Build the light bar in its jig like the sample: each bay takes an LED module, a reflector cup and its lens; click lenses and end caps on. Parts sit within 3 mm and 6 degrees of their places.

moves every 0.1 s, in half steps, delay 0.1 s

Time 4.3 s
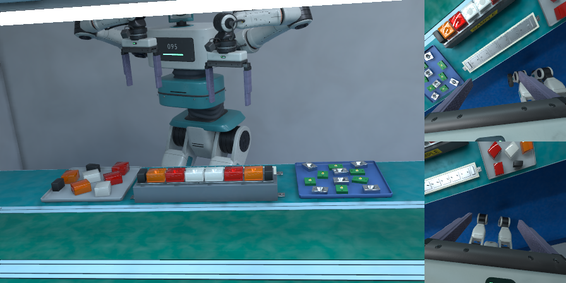C520 R430598695500600500414500552128e372544741 L508608651500600500414500552128e573542688

hold
B500500503
B500500511
B500500522
L502500501 B500500533
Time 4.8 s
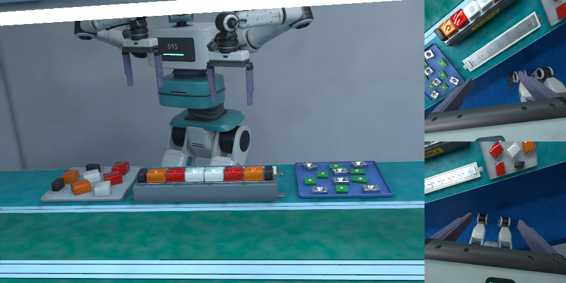C520 R432598694500600500413500550128e372544739 L510608652500600500413500550128e574542690

B500500543
R503500499 L502500501 B500500552
B500500559
L502500501 B500500565
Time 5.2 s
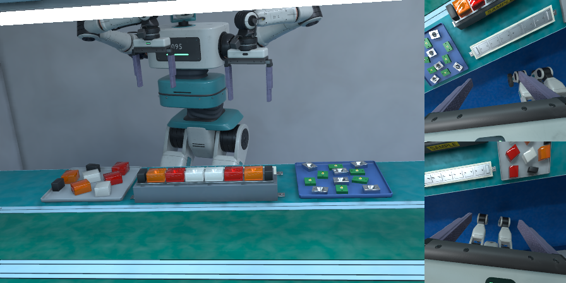C520 R447598688500600500406500534128e381544722 L531608660500600500406500535128e588542709

B500500571
B500500575
B500500576
B500500576
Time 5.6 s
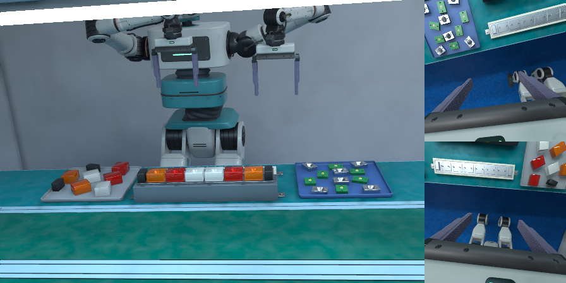C520 R467598684500600500401500512128e396544702 L556608676500600500401500512128e601543737

L500500500 B500500575
B500500572
B500500568
B500500562
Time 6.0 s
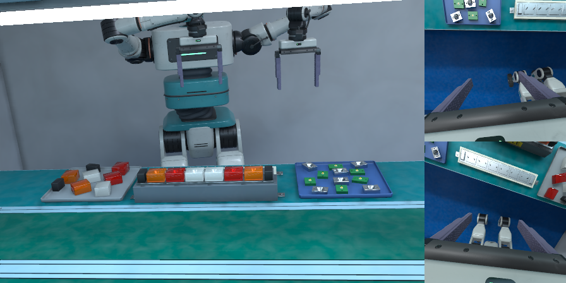C520 R488598685500600500401500490128e415544686 L577608697500600500401500490128e607543766

B500500555
B500500547
B500500537
B500500527
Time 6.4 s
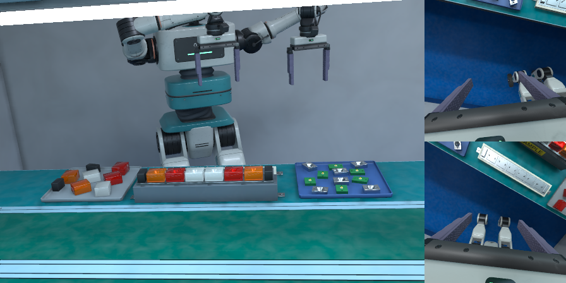C520 R501598688500600500403500476128e426544680 L587608712500600500403499476128e607543782

R498500499 L499500497 B500500516
B501500505
R498500499 B508500493
B521500481
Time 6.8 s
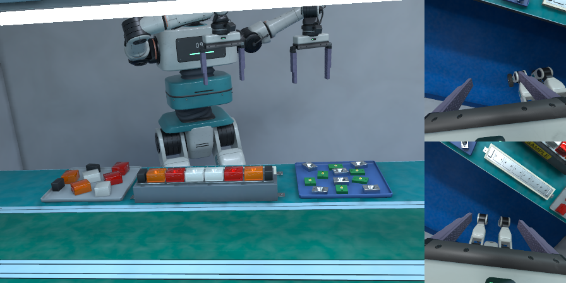C520 R504598688500600500404500472128e431544677 L589608715500600500404500473128e606542789

L500502496 B535499470
L499502493 B546498461
R497502497 B554498454
B559498449
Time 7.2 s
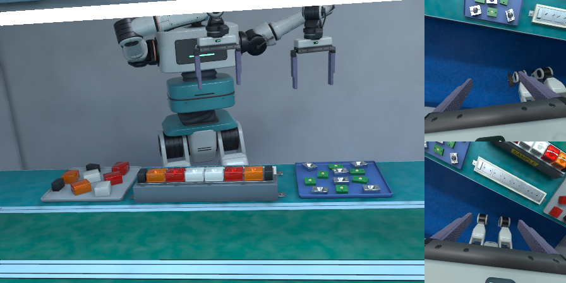C520 R499598669500600500402500482128e426544668 L586608688500600500402500483128e610542764

B560497448
B557497450
B551497455
B542498463
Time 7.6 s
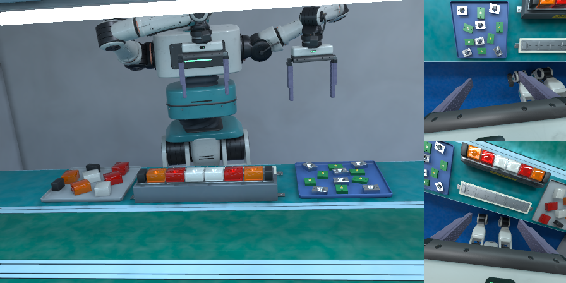C520 R485598638500600500400500500128e412544648 L574608641500600500400500500128e611542707

B530499473
R501498503 B517500484
R503498503 L502498505
hold
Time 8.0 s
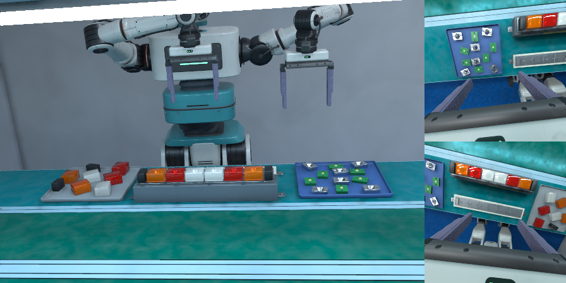C520 R480598629500600500400500505128e407544642 L568608627500600501400500506128e609542690

L501500503
hold
hold
hold
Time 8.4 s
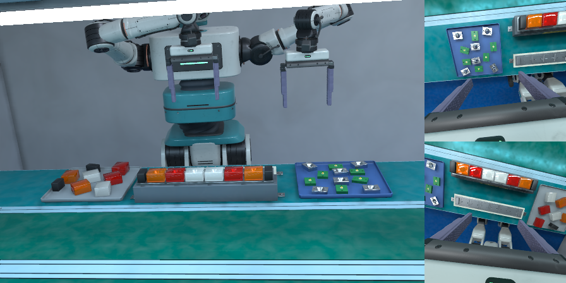C520 R480598630500600500400500505128e407544643 L569608628500600500400500505128e609542691

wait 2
L503500499
L507498499
L514496497497498501500
L521496496495496502500e507512514
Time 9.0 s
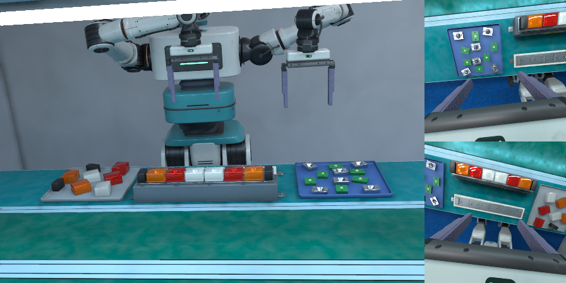C520 R480598630500600500400500505128e407544643 L570608627499600499400499505128e610543692

L526496495495494502500e506508517
L531496493495494502500e508512518
L535496493495494502500e510520517
L539496494495494502500e510522517
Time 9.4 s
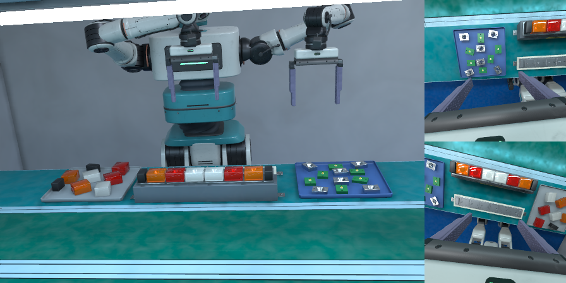C520 R480598630500600500400500505128e407544643 L577607626497600495400497500128e612547696

L538500496496494505500e510526517
L538504496498492506500e510526517
L538508498497492507500e510530517
L536510497497492507500e511536515
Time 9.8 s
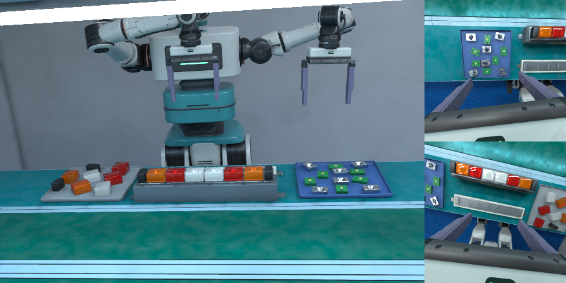C520 R480598630500600500400500505128e407544643 L586607625492599492400492495128e615553700

L531514497497494507500e510538513
L526518493499496508500e509540506
L523520492498496510500e507544499
L517524490498498510500e506544496
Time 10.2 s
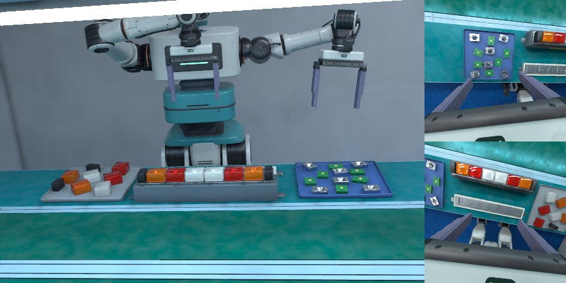C520 R480598630500600500400500505128e407544643 L592611624485598490402484491128e617563702

L510524485499502508500e504542489
L503526482501504509500e502544479
L498526478501506507500e499544476
Re499496502 L491524475500508506500e496538468
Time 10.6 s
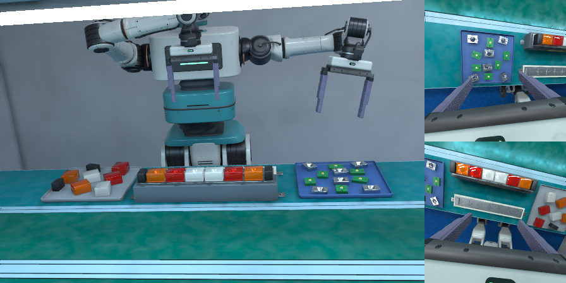C520 R480598630500600500400500505128e407544643 L593617619478597490403477494128e617573697

L486520471500510504500e496530462
L484514465499514502500e493526454
L481510462500514500500e491516453
L478506463499514497500e488510450
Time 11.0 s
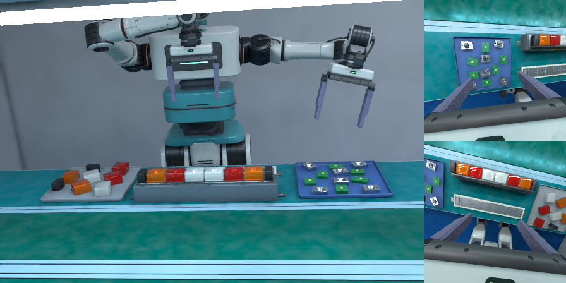C520 R480598630500600500400500505128e407544643 L589620612475596493403475504128e615578688

L477500467500514496500e488498454
L477498471504510495500e487494458
L478496474504508495500e487486458
L480494475502508494500e487482462
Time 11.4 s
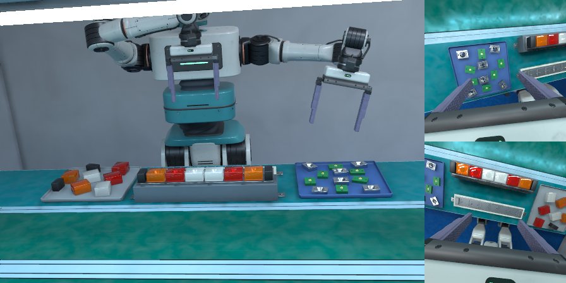C520 R480598630500600500400500505128e407544643 L584620605478597497403478512128e612577678

L484486476501506492500e488478465
Re500500500 L489484478502506490500e485474468
L493482480502504490500e484472470
L497480481502504490500e486470477
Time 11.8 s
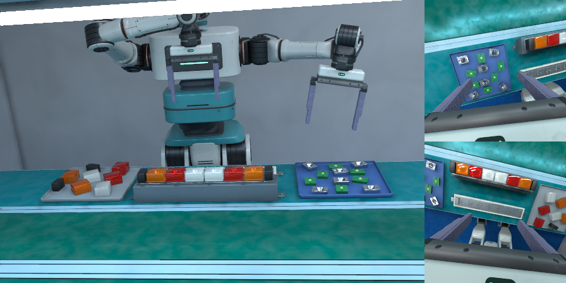C520 R480598630500600500400500505128e407543643 L581617600484599500402484516128e609572671

L500478483500504489500e488470482
L504476484500502489500e488474482
L505478487500500489500e488472482
L506480490500500489500e490470492
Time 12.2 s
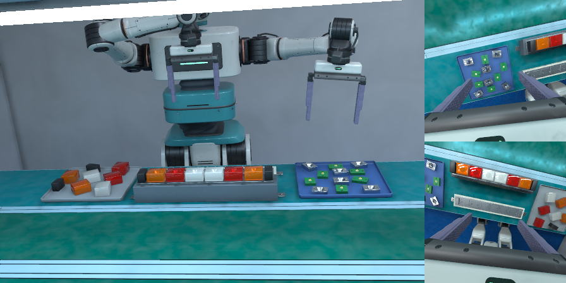C520 R480598630500600500400500505128e407543643 L582612597493600501402493517128e606565666

L507480492499500491500e492478493
L507482494499500493500e493480495
L507486494500500494500
L506490496500500496500
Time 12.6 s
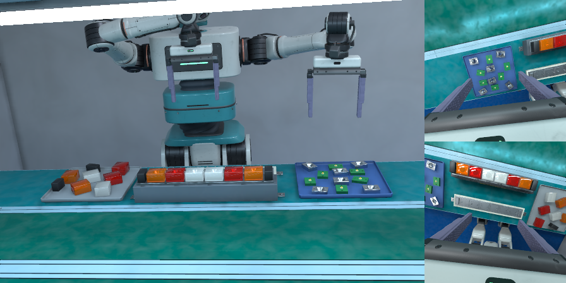C520 R480598630500600500400500505128e407544643 L583608595499600500402499517128e604561665

L503494499499500497500
L502496501
hold
hold
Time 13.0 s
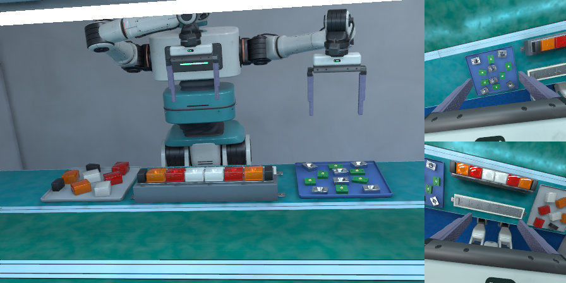C520 R480598630500600500400500505128e407544643 L584607595500600500402500517128e604560665

hold
R479502498500508500500 L504520491
R457502494500516500500 L507542483501500498500
R439506491500520500500 L508560480
R426512492500522500500 L508574480500500500460e499516493
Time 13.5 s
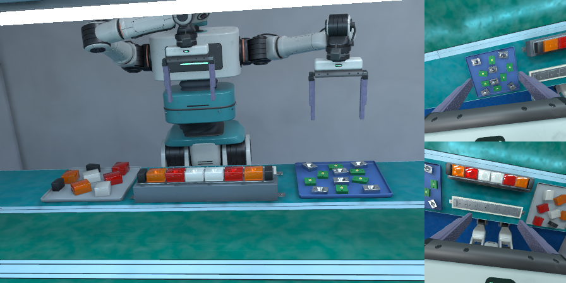C520 R475598629500600500401500511128e403544644 L585611593500600500402500517128e603562664

R412518488500522500500 L508592480500500500460e499520493
R402522487502522501500 L506602481498500499460
R399528488502522501500 L506608485
R401532488500522500500 L505606487497500501460
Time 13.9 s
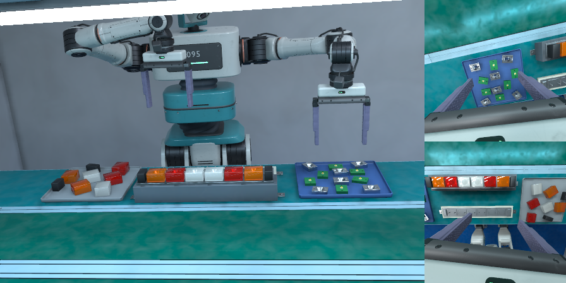C520 R453603626501600500405501530128e380550651 L586634589501600501402501517102e603569661

R402534487499522502500 L504594491499500502460
R402536487501522503500 L502580494500500500470
R404540487502522501500 L501562496
R404542487500522500500e442526552 L501544498e497508497
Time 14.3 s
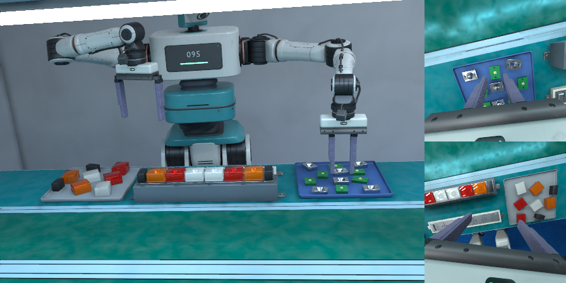C520 R432611623501600500411500546128e365557661 L587654587500600501402500517044e601576659

R406544488499522502500 L500524500
R408546489499522502500
R408550489499522502500
R410554488499524502460
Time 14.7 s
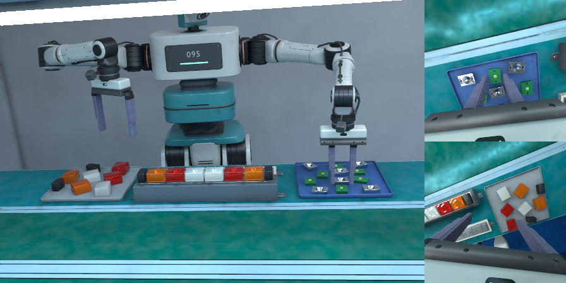C520 R411621621500600500420500560128e354564673 L587659587500600501402500517044e601576659

R413558487500522500460
R416562488500522500460
R422568490499522502500
R430574491499522502500
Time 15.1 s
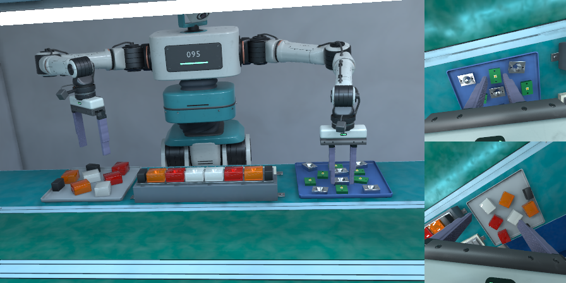C520 R391634619501600500432500574122e349570682 L587659587500600500402500517044e601576659

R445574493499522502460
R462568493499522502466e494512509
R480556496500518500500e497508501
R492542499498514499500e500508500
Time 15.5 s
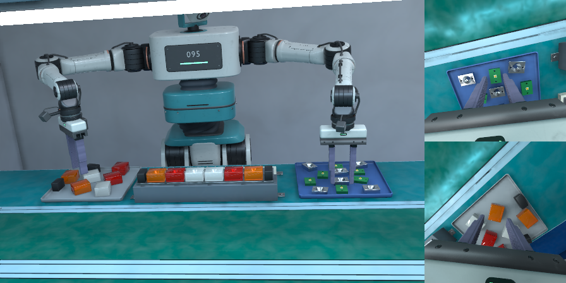C520 R380650617500600501445499584056e348574684 L587658587500600500402500517044e601576659

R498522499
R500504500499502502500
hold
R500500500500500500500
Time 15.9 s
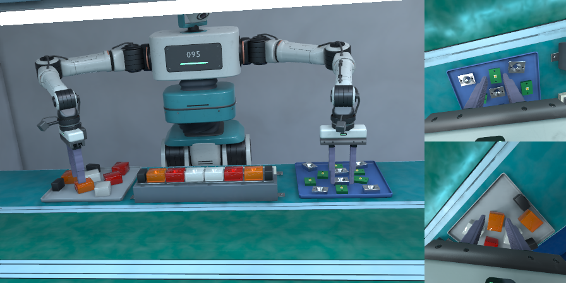C520 R380654617500600500449500586056e348574684 L587659587500600500402500517044e601576659

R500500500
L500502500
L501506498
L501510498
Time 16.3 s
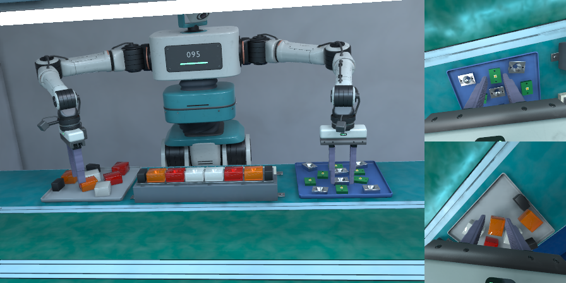C520 R380654617500600500449500586056e348574684 L587659587500600500402500517044e601576659

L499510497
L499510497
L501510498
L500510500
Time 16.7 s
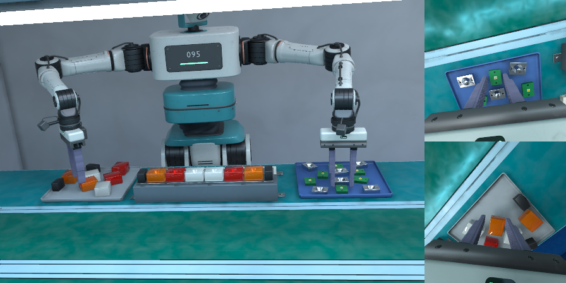C520 R380654617500600500449500586056e348574684 L587661586500600501402500517044e600577658

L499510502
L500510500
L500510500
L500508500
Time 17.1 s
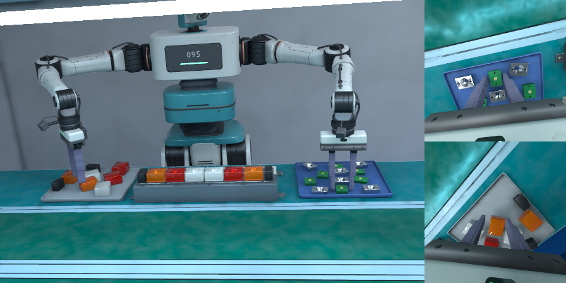C520 R380654617500600500449500586056e348574684 L587663586500600501402500517044e600578658

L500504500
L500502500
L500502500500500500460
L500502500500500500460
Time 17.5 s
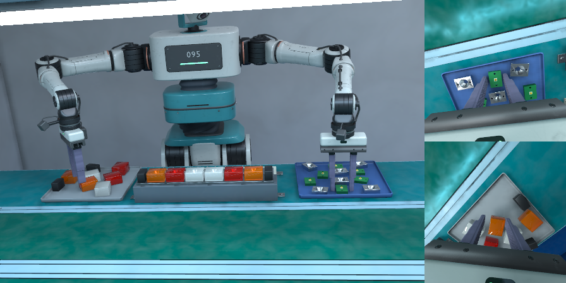C520 R380654617500600500449500586056e348574684 L587664587500600501402500517044e600578658

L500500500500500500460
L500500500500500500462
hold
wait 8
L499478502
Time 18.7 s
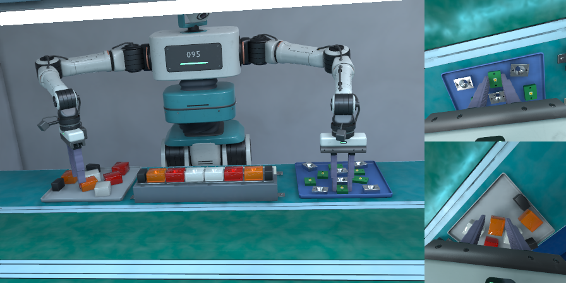C520 R380654617500600500449500586056e348574684 L587665586500600501402500517033e600578658

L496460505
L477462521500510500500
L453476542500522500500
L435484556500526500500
